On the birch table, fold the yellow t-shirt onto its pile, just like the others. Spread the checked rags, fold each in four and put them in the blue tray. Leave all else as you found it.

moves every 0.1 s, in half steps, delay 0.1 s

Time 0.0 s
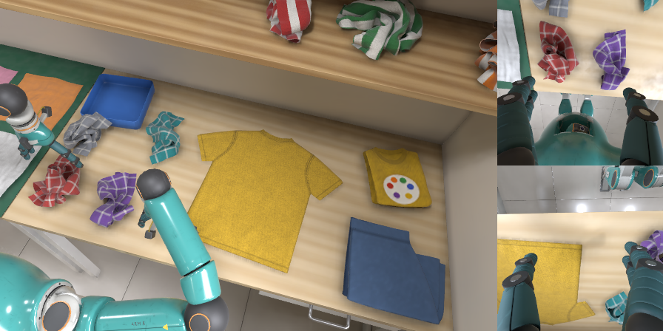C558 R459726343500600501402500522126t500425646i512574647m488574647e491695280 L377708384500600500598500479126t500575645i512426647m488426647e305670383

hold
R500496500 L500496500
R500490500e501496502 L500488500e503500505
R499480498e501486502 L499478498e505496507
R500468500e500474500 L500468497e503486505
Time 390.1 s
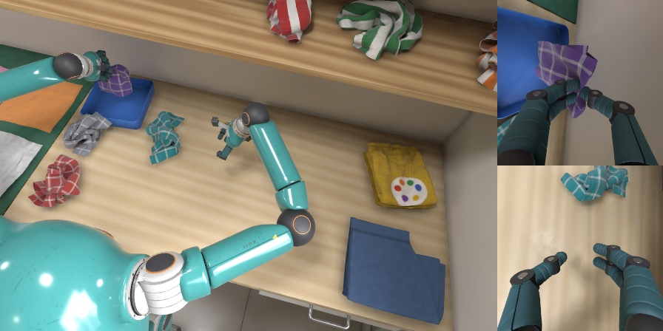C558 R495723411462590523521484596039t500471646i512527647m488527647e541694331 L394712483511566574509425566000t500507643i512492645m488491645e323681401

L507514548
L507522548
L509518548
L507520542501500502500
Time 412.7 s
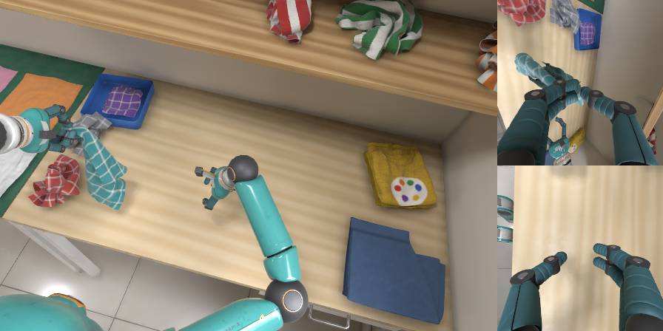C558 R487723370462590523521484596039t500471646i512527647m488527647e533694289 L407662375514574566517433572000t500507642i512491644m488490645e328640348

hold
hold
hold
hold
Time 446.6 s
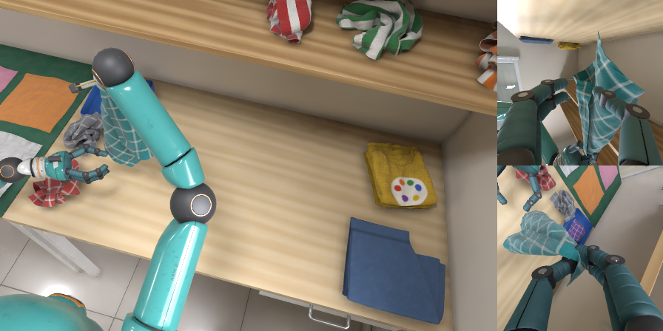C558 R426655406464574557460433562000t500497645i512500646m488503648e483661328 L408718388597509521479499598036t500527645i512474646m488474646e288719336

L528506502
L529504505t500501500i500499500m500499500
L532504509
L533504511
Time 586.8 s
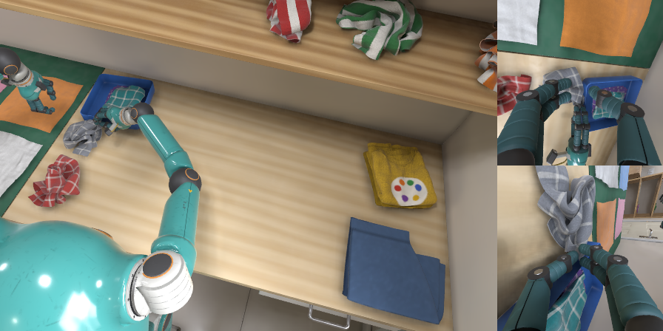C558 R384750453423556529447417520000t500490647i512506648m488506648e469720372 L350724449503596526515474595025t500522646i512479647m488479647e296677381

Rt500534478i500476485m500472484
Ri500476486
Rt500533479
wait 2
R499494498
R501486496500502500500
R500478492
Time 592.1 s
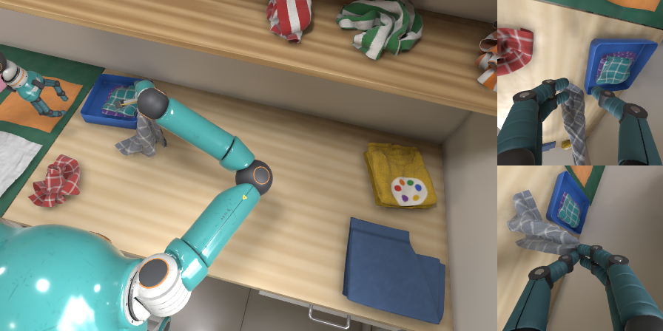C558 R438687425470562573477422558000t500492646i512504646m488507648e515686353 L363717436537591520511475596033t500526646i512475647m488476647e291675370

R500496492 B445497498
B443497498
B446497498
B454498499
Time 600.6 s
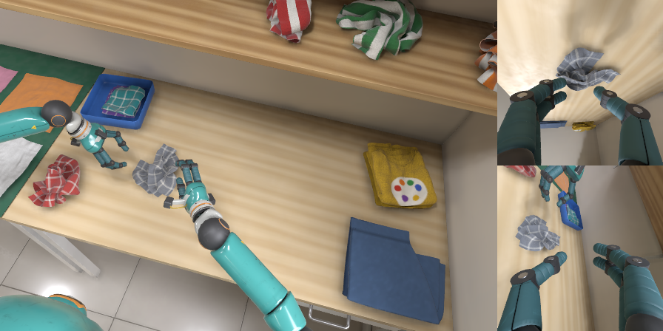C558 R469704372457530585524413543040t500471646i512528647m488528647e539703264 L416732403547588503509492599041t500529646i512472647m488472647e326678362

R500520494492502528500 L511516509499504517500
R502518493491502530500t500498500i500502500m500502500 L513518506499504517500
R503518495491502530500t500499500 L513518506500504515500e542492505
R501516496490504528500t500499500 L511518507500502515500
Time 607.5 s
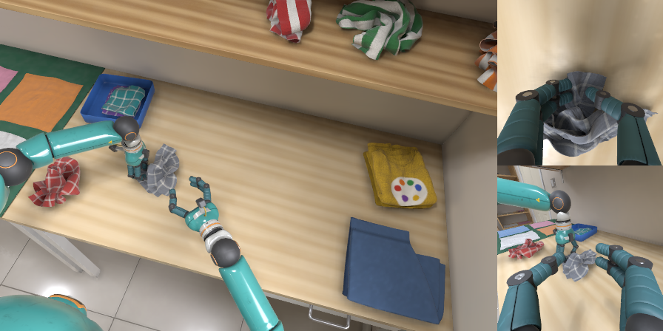C558 R469717368447514584584500553046t500468645i512531647m488531647e532731255 L425760407500600501522499598013t500514642i512484644m488485644e366687363

L498506501t500511504i500490503m500489503
L500500500i500488504m500488504
Lt500507502i500490503m500490503
Li500492502m500492502
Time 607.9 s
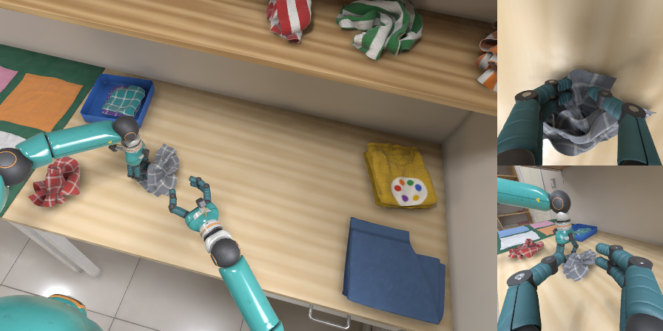C558 R469717368447514584584500554046t500468645i512531647m488531647e532730255 L425760408500600501522499598029t500523645i512477646m488477646e366687363

Lt500501500
hold
Lt500498500i500499501m500499501
Lt500496499i500503499m500503499
L499508498t500491497i500508498m500507498
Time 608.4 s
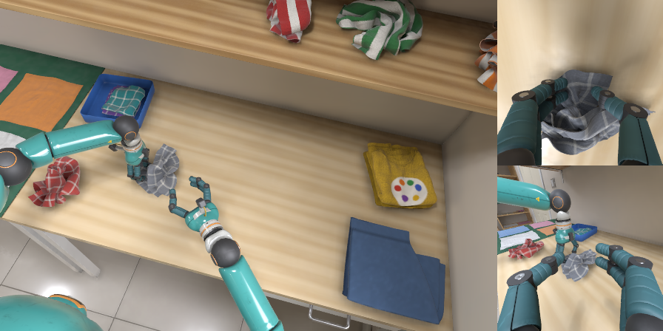C558 R469717368447514584584500553046t500468645i512531647m488531647e532730255 L425759408500600501522499598033t500524645i512474647m488474647e366687363

Lt500488496i500510497m500510497
Lt500501501i500499501m500499501
Lt500500501i500501501m500501501
L501506502t500504503i500498502m500498502
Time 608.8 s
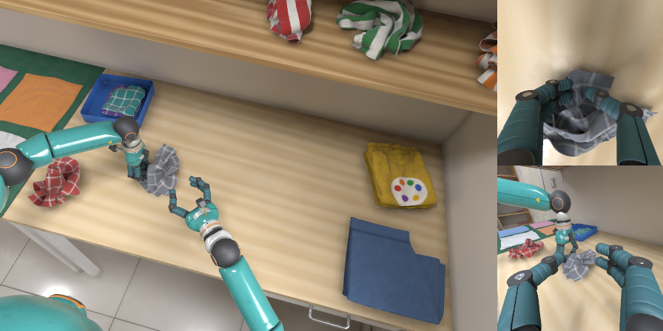C558 R469717368447514584584500553046t500468645i512531647m488531647e532730255 L425760407500600501522499598020t500518644i512481645m488481645e366687363

Lt500499500i500500501m500500501
Lt500493498i500505499m500505499
Lt500490496i500508498m500508498
Lt500491497
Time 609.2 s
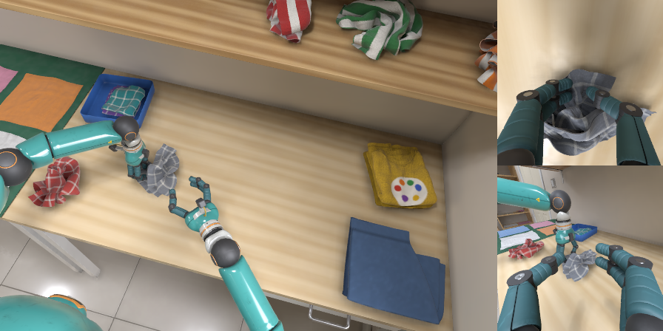C558 R469717368447514584584500554046t500468645i512531647m488531647e532731255 L425760407500600501522499598014t500514644i512483645m488483645e366687363

Lt500493498i500506499m500506499
Lt500498500i500502500m500503500
Lt500501502i500500501m500500501
L500506500t500503503i500498502m500498502
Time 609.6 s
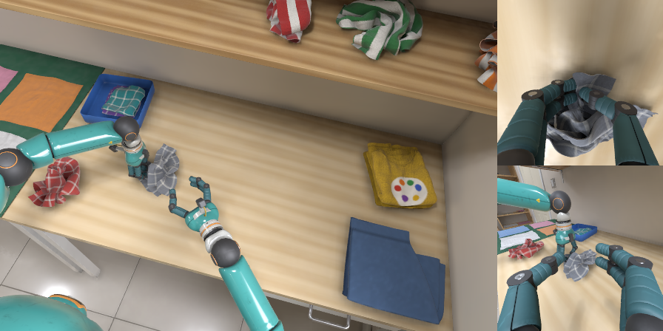C558 R469717368447514584584500554046t500468645i512531647m488531647e532730255 L426760407500600501522499598002t500508643i512489644m488489644e366687363

Lt500503502
hold
Lt500504502i500497502m500497502
Lt500506502
Lt500506502i500497502m500497502
Lt500504502i500498502m500498502
Lt500499500i500499501m500499501
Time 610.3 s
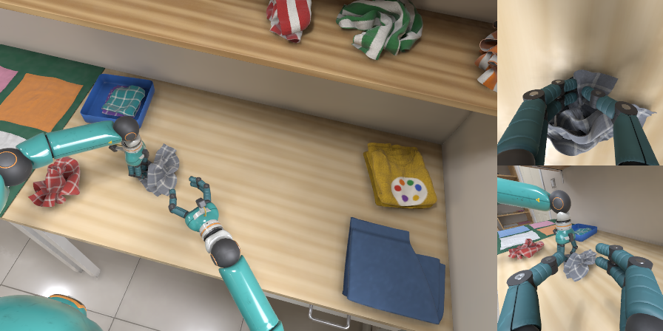C558 R469717368447514584584500553046t500468645i512531647m488531647e532730255 L426760407500600501522499598006t500512644i512489645m488489645e366687363

Lt500493498i500504499m500503499
L500508500t500487495i500508497m500508497
Lt500488495i500508497m500508497
Lt500489495i500509497m500509497
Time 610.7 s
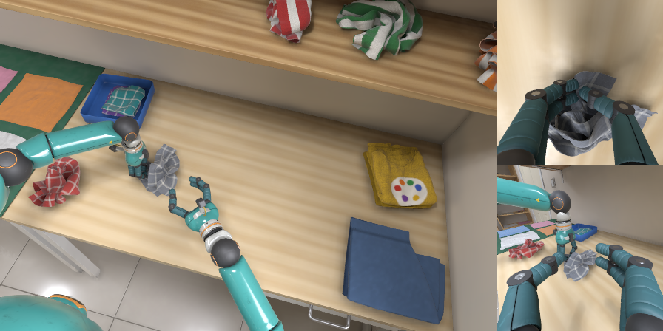C558 R469717368447514584584500553046t500468645i512531647m488531647e532731255 L426760407500600501522499598000t500506643i512492644m488492644e366687363

Lt500488494i500510497m500509497
Lt500480488i500517493m500516493
L500506500t500478487i500518492m500517492
L500508500t500478486i500518491
Lt500478486m500517491
hold
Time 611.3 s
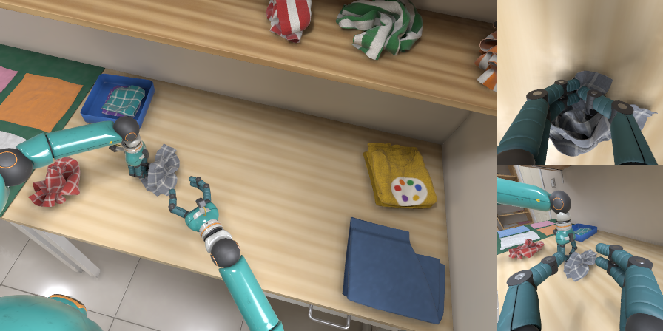C558 R469717368447514584584500554046t500468645i512531647m488531647e532730255 L426760407500600501522499598000t500505643i512493644m488493644e366687363

Lt500478486
hold
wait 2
L497500499
L497490499
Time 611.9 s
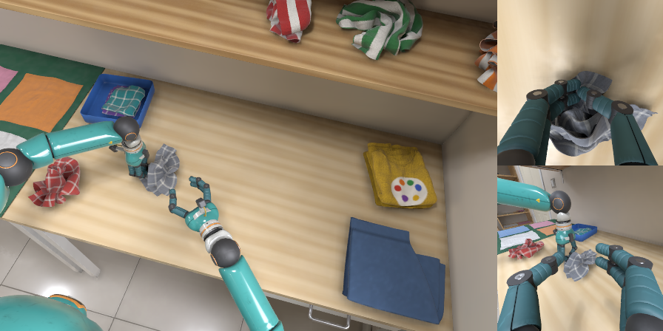C558 R469717368447514584584500553046t500468645i512531647m488531647e532731255 L425760407500600501522499598000t500505642i512493644m488494644e366687363

L499480498502500499500
L501472497504500499500
L499472498504500499500
L499472498
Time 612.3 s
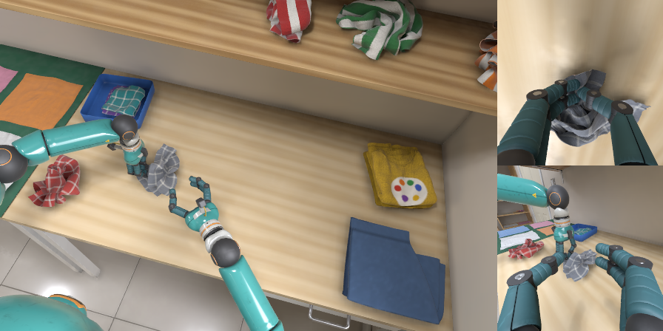C558 R469717368447514584584500554046t500468645i512531647m488531647e532730255 L425755407501600503522497597000t500504642i512493644m488494644e364684364

L499476498502500499500
L499482498502500499500
L500490500
hold
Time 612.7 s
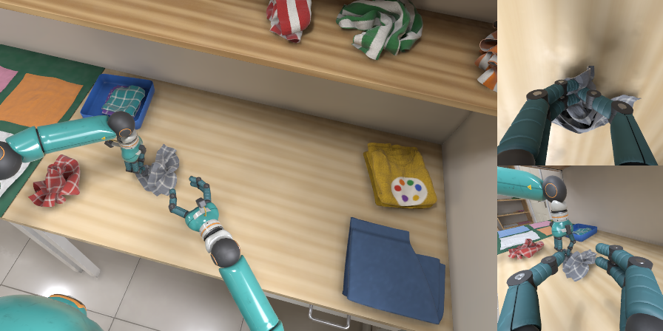C558 R469717369447514584584500554046t500468645i512531647m488531647e532730255 L425751407501600505522495597000t500504642i512493644m488494644e362681364

hold
L501486497502500499500
L500470494506500500500
L501458491508500499500
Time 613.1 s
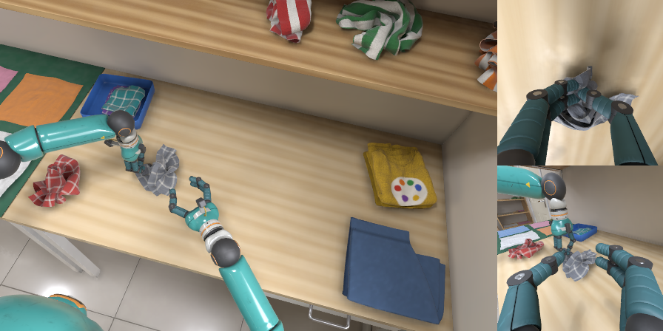C558 R469717369447514584584500554046t500468645i512531647m488531647e532730255 L425748406501600507522493597000t500504642i512493644m488494644e361679364

L501454489508500498500
L501446489510500497500
L500438487512500498500
L502432487514500498500
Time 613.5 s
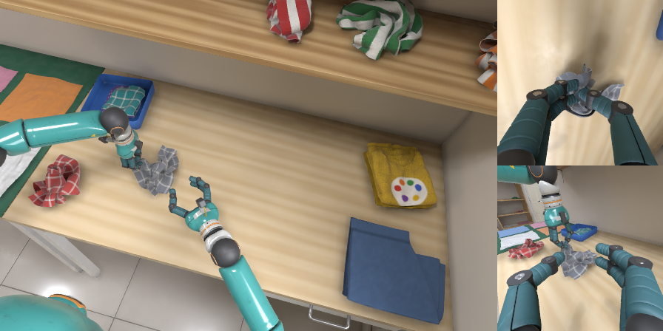C558 R469717369447514584584500554046t500468645i512531647m488531647e532730255 L425736404503599514522485596000t500504642i512493644m488494644e357671363

L502428487514500498500
L501424489516500497500
L501420491517500494500
L501416496518500496500
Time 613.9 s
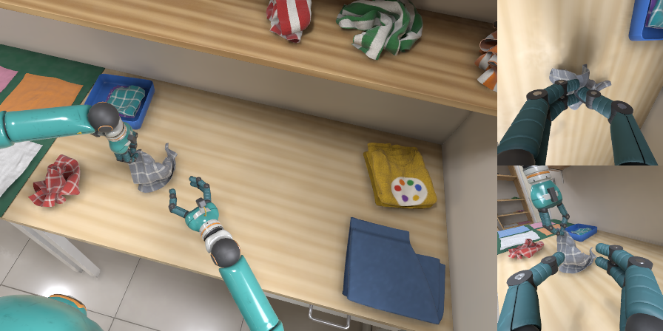C558 R469717369447514584584500554046t500468645i512531647m488531647e532730255 L426720402506596526521473594000t500504642i512493644m488494644e352661361

L499414496518500496500e488448481
L499412498520498496500
L499412498520498496500
L499414498520500496500
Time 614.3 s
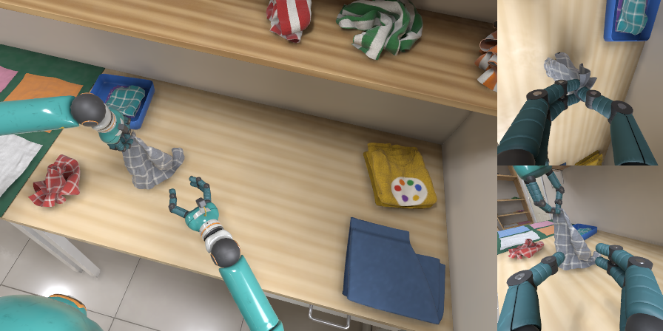C558 R469717369447514584584500554046t500468645i512531647m488531647e532730255 L426701401508591540519459589000t500504642i512493644m488494644e349650356

L499414498522500495500
L497414499522500495500
L497416499522500495500
L497424499522500495500
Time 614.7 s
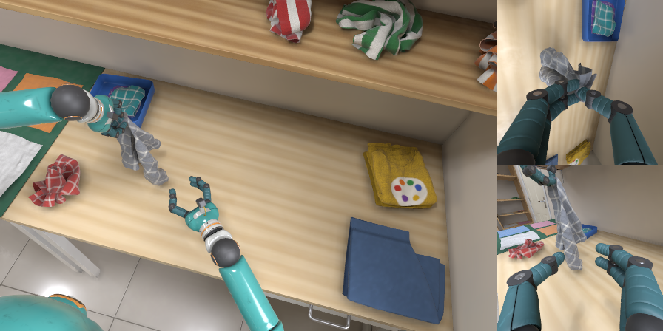C558 R469717369447514584584500554046t500468645i512531647m488531647e532730255 L425682401512583554518445581000t500504642i512493644m488494644e346642352

L497428499520500496500
L497434499518500496500e493470479
L498440501518500496500
L498450501516500497500
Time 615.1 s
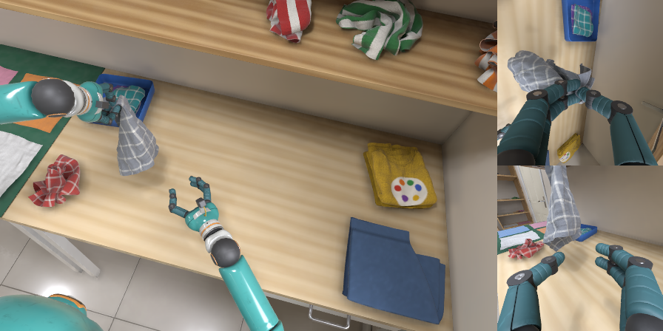C558 R469717369447514584584500554046t500468645i512531647m488531647e532730255 L425667401514574565516433573000t500504642i512493644m488494644e344636348

L498460501512500498500
L497476499
hold
L500500500
